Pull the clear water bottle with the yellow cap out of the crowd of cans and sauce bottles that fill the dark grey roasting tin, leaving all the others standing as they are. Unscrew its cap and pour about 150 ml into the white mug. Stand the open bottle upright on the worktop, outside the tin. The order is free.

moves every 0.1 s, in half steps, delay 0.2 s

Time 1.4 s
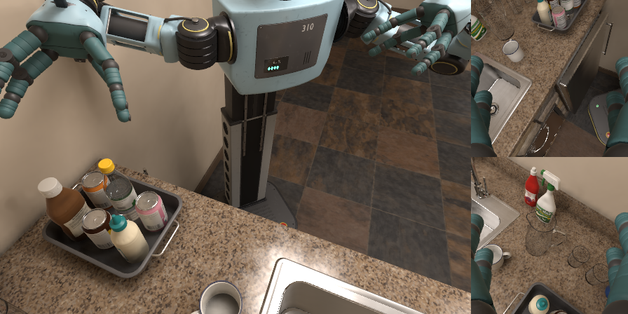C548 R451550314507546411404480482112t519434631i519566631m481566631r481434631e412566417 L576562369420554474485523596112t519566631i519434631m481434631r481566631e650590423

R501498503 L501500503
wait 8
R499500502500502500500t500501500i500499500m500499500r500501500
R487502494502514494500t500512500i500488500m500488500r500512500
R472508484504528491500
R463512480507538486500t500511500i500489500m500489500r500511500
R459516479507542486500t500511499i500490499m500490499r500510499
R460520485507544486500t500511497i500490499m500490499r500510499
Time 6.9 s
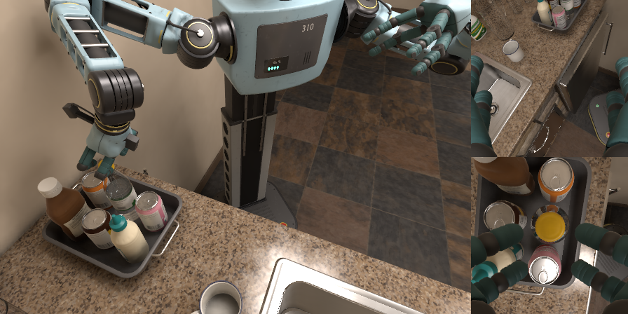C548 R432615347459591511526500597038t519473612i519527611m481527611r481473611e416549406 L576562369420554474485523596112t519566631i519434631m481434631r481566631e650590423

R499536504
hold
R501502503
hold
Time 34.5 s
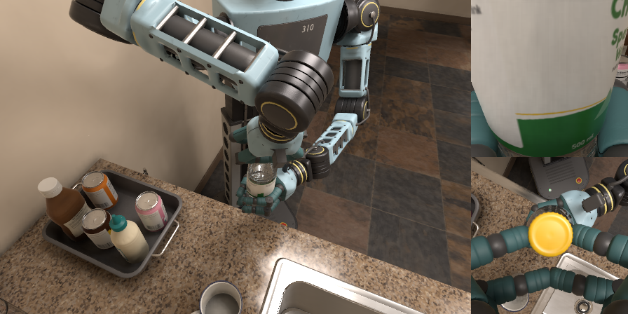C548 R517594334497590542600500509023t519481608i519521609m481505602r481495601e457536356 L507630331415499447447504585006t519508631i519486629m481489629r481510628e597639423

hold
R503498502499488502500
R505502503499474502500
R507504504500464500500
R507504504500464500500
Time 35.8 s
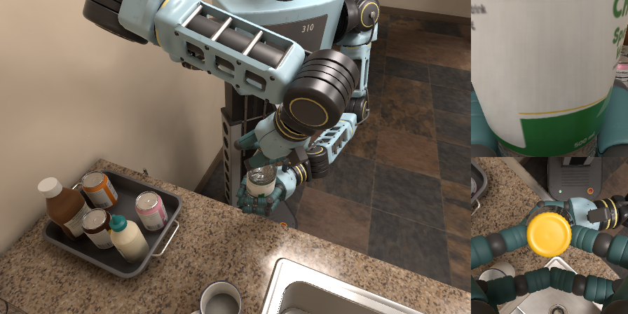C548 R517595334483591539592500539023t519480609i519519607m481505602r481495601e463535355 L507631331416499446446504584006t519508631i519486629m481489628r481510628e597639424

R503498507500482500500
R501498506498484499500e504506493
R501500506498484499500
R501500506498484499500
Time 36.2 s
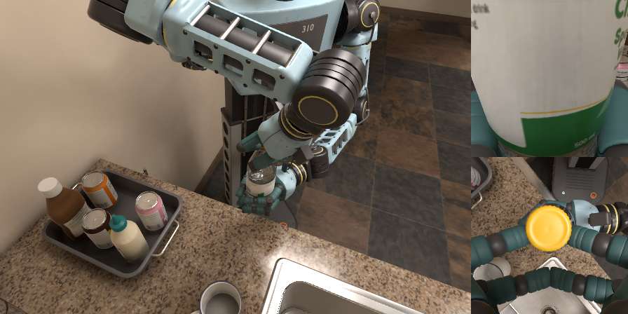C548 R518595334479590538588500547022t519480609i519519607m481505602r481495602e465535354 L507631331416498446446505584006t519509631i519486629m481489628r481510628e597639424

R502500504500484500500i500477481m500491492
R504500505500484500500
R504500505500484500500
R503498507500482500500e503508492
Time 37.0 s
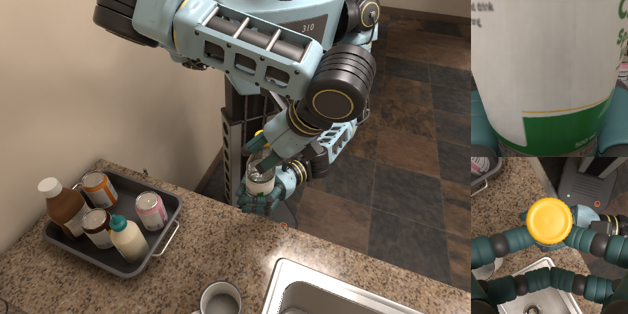C548 R518595334473590533578500563018t519483607i519517607m481505602r481495602e466536353 L507630331415499447447506584006t519509631i519487629m481489629r481510628e597639424

R503498507500482500500
Rt500513492i500484490m500487491r500513491
Rt500509495i500490496m500488493r500512493 Li500504499
Rt500507497i500493499m500490496r500509496 Lr500498499
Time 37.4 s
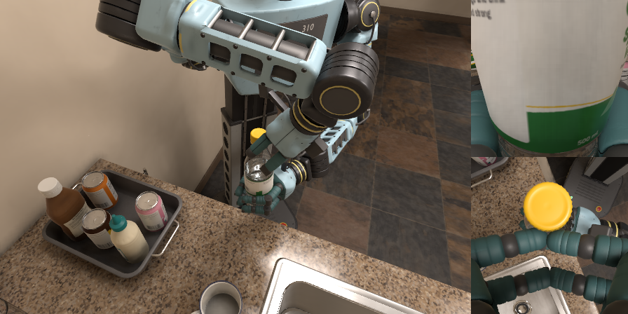C548 R519595334470591530570500572000t519493604i519504600m481505602r481495602e467538352 L507630331415499447447507584007t519511631i519488629m481489629r481509628e597638423

R498496506t500504499i500496500m500494497r500506497
Rt500502499i500498501m500496498r500504498
R503494502t500497501i500503503m500501501r500499501e500512493
R508488498497500498500t500487504i500515507m500513505r500487505e501516488
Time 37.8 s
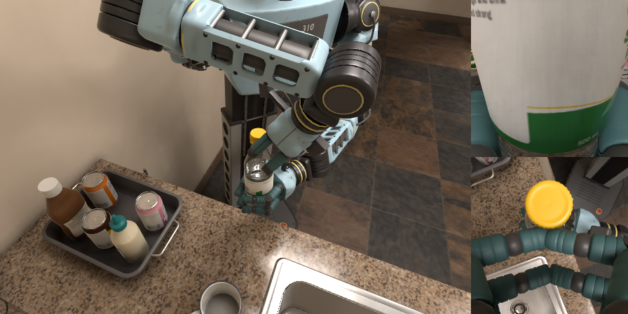C548 R519595334469590529569500573000t519493606i519504603m481505605r481495605e467537352 L507630331415500447447508584007t519511631i519488629m481489629r481509628e598638423

R509476497491496492500t500482505i500523508m500521506r500479506e492510494
R507466500486490485500t500483504i500524507m500520505r500480505
R504462505480484477500i500520504
R500464510477480473500i500509501
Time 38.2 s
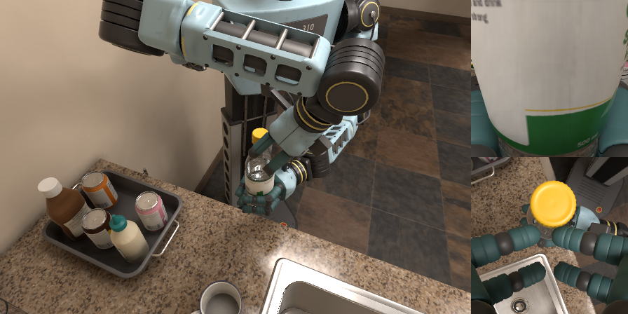C548 R520594334470591528568500573015t519482610i519514609m481515610r481485609e467539351 L507630331416499446447508584007t519510631i519487629m481489629r481510628e597638424

R497470512477478470500i500501500
R495478514476478467500
R497484512478478465500
R499490509481478468500
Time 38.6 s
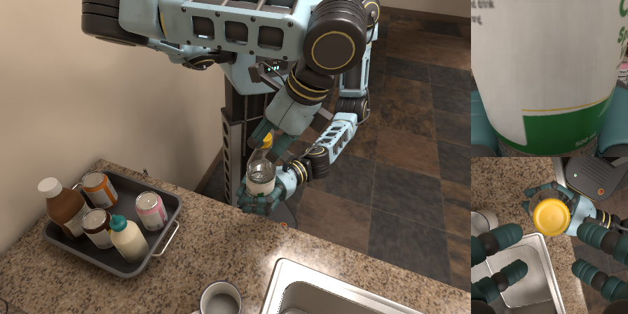C548 R520588334482598513559500580040t519472612i519528613m481528612r481472612e459537355 L507631331415499447447505585007t519510631i519487629m481489629r481510628e597639424

R500492507486484478500
hold
hold
hold
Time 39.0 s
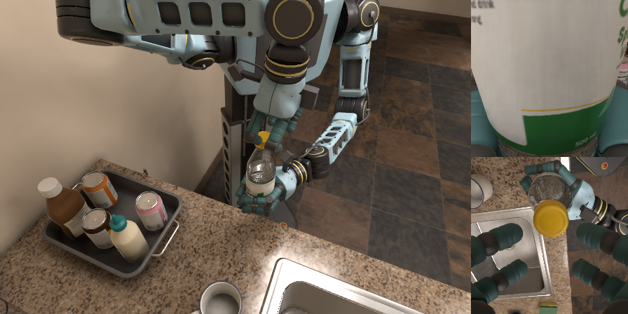C548 R519586335500600500549500587040t519472612i519528612m481528612r481472612e448540358 L507631331415499447447505585007t519510631i519487629m481489629r481510628e597639424

hold
hold
hold
R499500504
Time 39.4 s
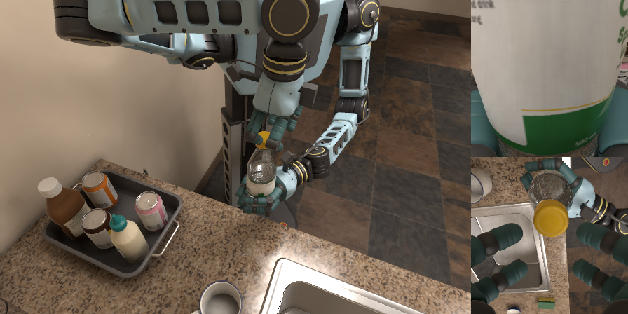C548 R520586335501600499548501588040t519472612i519528612m481528612r481472612e447540359 L508631331415499447447505585007t519510631i519487629m481489629r481510628e597639424

R499502504
hold
hold
hold
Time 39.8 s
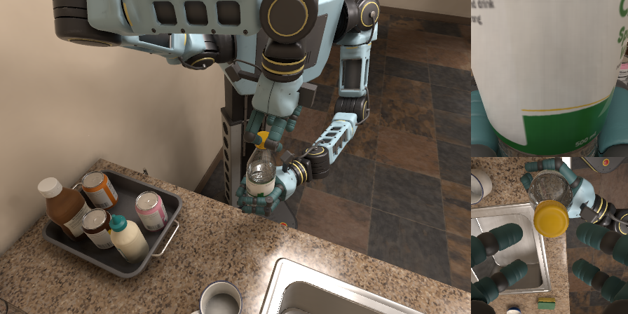C548 R519586335501600499548501588040t519472612i519528612m481528612r481472612e447540359 L507631331415499447447505585007t519510631i519487629m481489629r481510628e597639424

R501498506498496489500i500499500m500499500r500501500
R501498506494490477500t500504499i500494498m500494498r500506498e459534506
R498498506492486466500t500501500i500499500m500499500r500501500
R497500508490484462500t500506497i500492496m500492496r500508496
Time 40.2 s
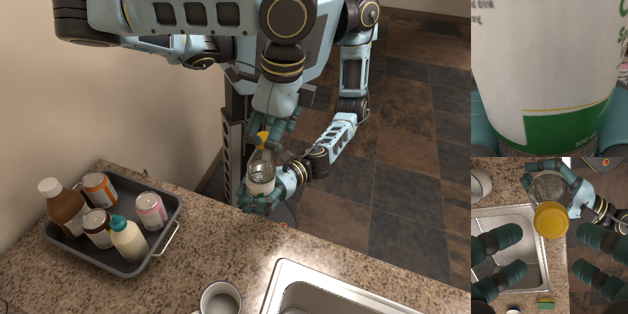C548 R520586335503600499547500588040t519472612i519528612m481528612r481472612e446541359 L507631331415499447447505585007t519510631i519487629m481489629r481510628e597639424

R497500508488486461500t500499500i500501500m500502500r500498500
R500498507488486461500t500498500i500502500m500502500
R503498507488484461500
R503498507490484462500t500499500
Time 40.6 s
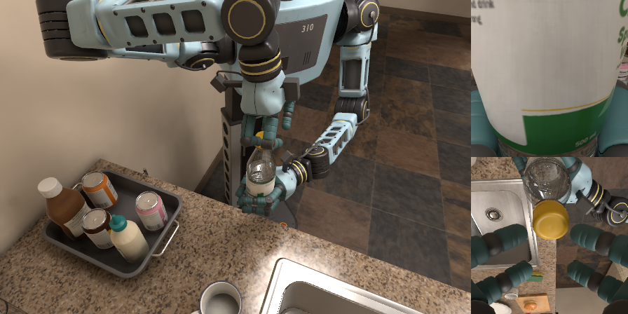C548 R519586335525597494539496592030t519476610i519523610m481523610r481478610e435550362 L507631331415499447447505585007t519510631i519487629m481489629r481510628e597639424

R501500506490484462500i500501500
R501500506490484462500
R501500506489484459500
R502500508489484459500
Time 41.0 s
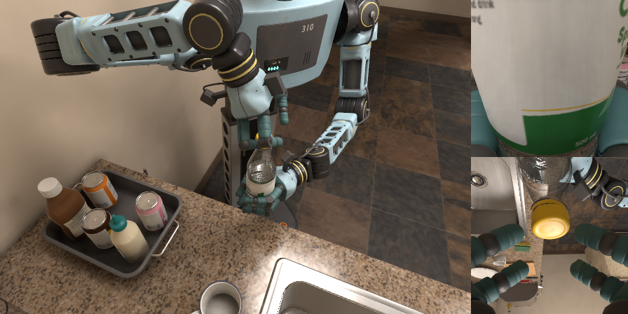C548 R520586336548588491529494596037t519473611i519526611m481526611r481474611e426560367 L507631331415499447447505585007t519510631i519487629m481489629r481510628e597639424

R502500508488484461500
R503500507490484462500
R503500507490484462500
R504500505490484462500
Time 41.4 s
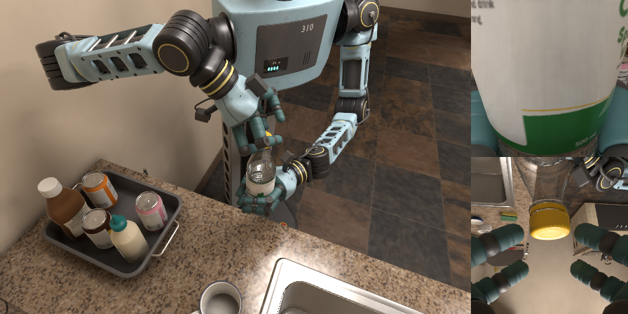C548 R521586336568572492518495598037t519473611i519526611m481526611r481474611e419572374 L507631331415499447447505585007t519510631i519487629m481489629r481510628e597639424

R503500507490486464500
R501500506491488470500
R501500506493494481500
hold
